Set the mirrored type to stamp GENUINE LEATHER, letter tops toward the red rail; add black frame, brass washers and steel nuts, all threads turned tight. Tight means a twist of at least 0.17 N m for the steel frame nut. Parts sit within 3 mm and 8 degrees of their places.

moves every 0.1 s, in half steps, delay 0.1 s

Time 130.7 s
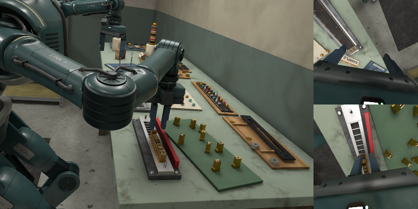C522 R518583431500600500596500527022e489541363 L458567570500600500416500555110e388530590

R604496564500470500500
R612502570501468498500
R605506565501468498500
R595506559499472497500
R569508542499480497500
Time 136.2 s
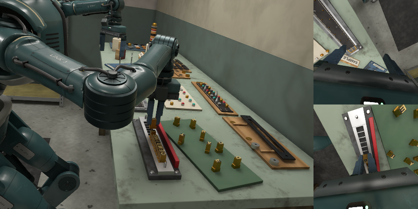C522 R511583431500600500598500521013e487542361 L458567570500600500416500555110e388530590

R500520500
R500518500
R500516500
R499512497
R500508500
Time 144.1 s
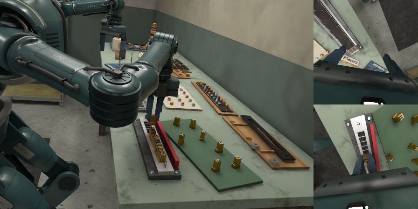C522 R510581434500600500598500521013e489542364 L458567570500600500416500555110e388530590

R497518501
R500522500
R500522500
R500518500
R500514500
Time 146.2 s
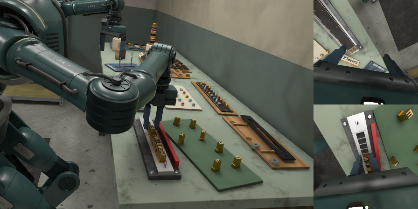C522 R510586434500600500598500518022e488544363 L458567570500600500416500555110e388530590

R517472496498544499500
R524480494498566499500e505486504
R529490492500586500500e503492503
R536498491500598500500e502494501
R539502489500604500500e501502503
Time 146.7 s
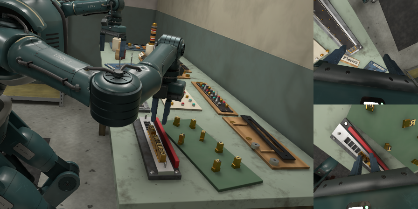C522 R517582433500600500589500455022e489541364 L458567570500600500416500555110e388531590

R536502491500604500500e502502505
R536502491498606499500
R538504491499606497500
R538502491499606497500
R537502489501604498500
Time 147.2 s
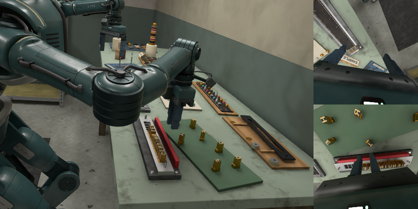C522 R527582430500600500512500401022e490542366 L458567570500600500416500555110e388530590

R532504491500594500500
R529506492500580500500
R519504495500556500500
R512504498500534500500
R504504500500516500500
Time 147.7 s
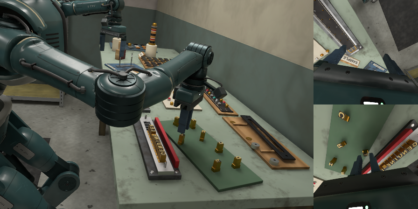C522 R533583428499600500451500413022e491543368 L458567570500600500416500555110e388530590

R502504501
hold
hold
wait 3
R501502498
R501504498
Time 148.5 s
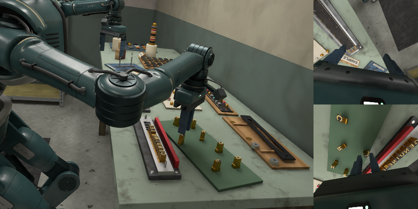C522 R534584428500600500449500414022e491543368 L458567570500600500416500555110e388530590

R501512498
R500518500
R500524500
R500526500
R500520500
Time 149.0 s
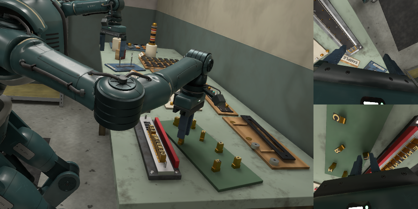C522 R534589428500600500449500414022e490545367 L458567570500600500416500555110e388530590

R498514499
R500506500
R500502500
R500500500501500498486
hold
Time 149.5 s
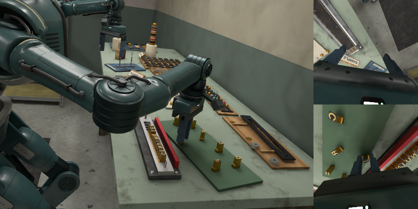C522 R534591428500600500449500414020e490546367 L458567570500600500416500555110e388530590

hold
hold
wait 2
R500490500
R500478500500498500500
R497462501500492500500
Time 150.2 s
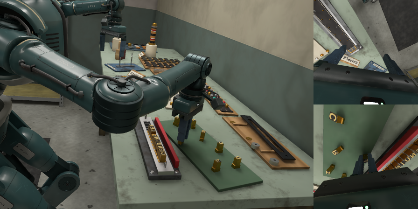C522 R534589428500600501450501414013e490545367 L458567570500600500416500555110e388530590

R494454504499482502500
R486458508500460500500
R477468510500438500500
R470482512500416500500
R464494514500402500500
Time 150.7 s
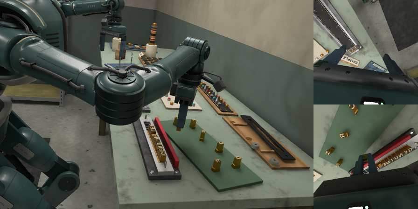C522 R529579430500600500493500400013e491541367 L458567570500600500416500555110e388530590

R461500517500394500500
R461500517499394502500
R461500517499394502500
R459502516502394501500
R460502514502394501500
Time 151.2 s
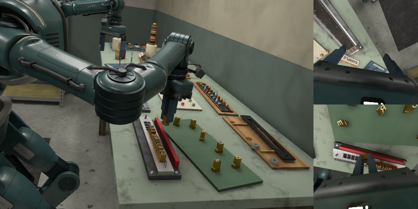C522 R518580434500600500579500438013e490541366 L458567570500600500416500555110e388530590

R462500515502394501500
R466500515500406500500
R471502512500420500500
R479504509499442502500
R487506506499464502500
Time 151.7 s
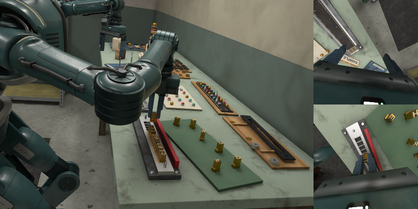C522 R510580438500600500599500514013e491542367 L458567570500600500416500555110e388530590

R493506502500484500500
hold
hold
R502500501500500500500
hold
hold
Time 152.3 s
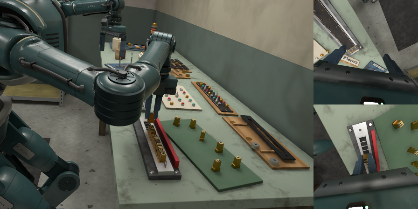C522 R509581438500600500598500521013e491542367 L458567570500600500416500555110e388530590

hold
R500504500
R502510501
R500518500
R499522502
R499522502
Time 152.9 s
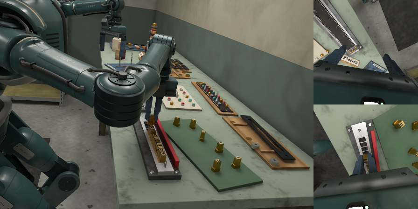C522 R509584438500600500598500521013e490544367 L458567570500600500416500555110e388530590

R500518500
R501514498
R501512498
R500510500
R500508500
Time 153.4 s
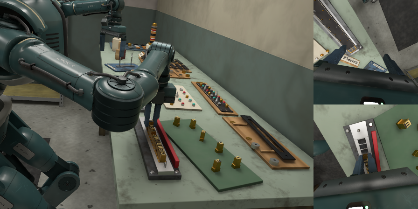C522 R509588438500600500598500521013e490545366 L458567570500600500416500555110e388530590

hold
hold
hold
R500502500
R500506500500498500510
R500506500500498500509
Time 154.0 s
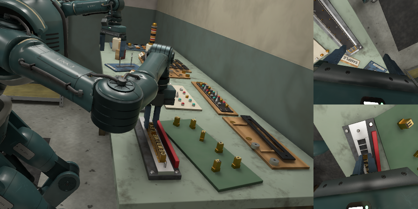C522 R509590438500600500598500521017e490546366 L458567570500600500416500555110e388530590

hold
hold
R500498500
R500490500
R502480501500504500500
R512470507500514500500
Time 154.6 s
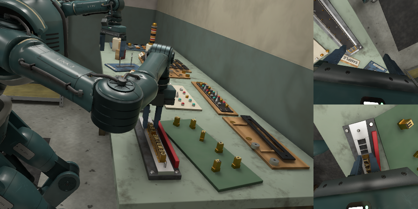C522 R510588438500600500598500521022e490545366 L458567570500600500416500555110e388530590

R528466515500530500500
R553474529500556500500
R578484542498582499500e526486560
R594494552498602499500e528486576
R601502555499610497500
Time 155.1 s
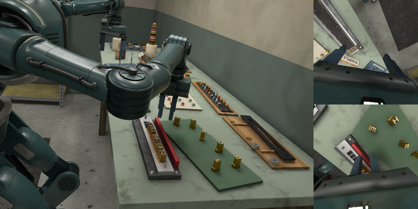C522 R525582447499600499593501463022e496541379 L458567570500600500416500555110e388530590

R599506554501608498500
R589506548501596498500
R566506535499572497500
R543506521500546496500
R522506511501524496500
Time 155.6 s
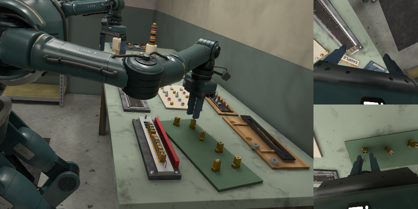C522 R545583458499600500542500409022e499540399 L458567570500600500416500555110e388530590

R507506503501508498500
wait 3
R500500500
hold
hold
R500502500
R500504500
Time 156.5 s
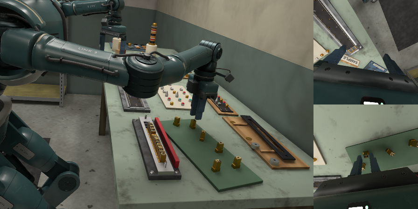C522 R546584458500600500539500408022e499540400 L458567570500600500416500555110e388530590

R500510500
R500518500
R498524499
R498524499
R500518500
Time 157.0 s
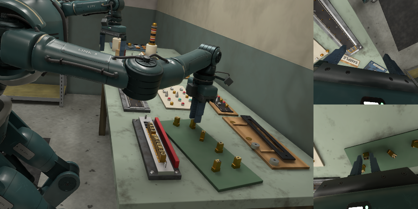C522 R546588458500600500539500408022e499542399 L458567570500600500416500555110e388530590

R500514500
hold
R500502500
hold
R500498500500500500486
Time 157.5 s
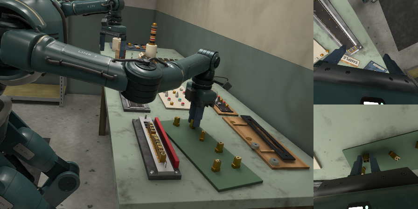C522 R546591458500600500539500408022e499543399 L458567570500600500416500555110e388530590

hold
R500500500
hold
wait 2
R500492500
R500480500500498500500
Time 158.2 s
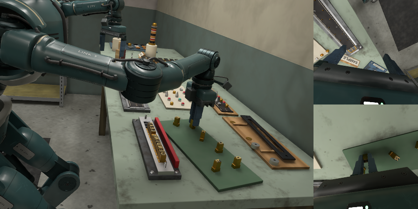C522 R546590458500600500539500408013e499543399 L458567570500600500416500555110e388530590

R494464498500494500500
R485456494500486500500
R469456486500466500500
R450464478500444500500
R428480470499424502500
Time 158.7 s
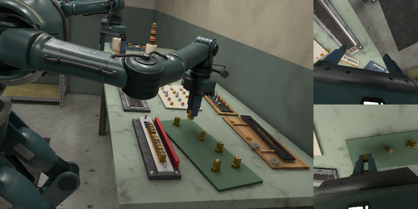C522 R539580455501600500561500420013e499539393 L458567570500600500416500555110e388530590

R413494464501408503500
R407500459501400503500
R407502459499400502500
R415502464499410502500
R430504470499426502500
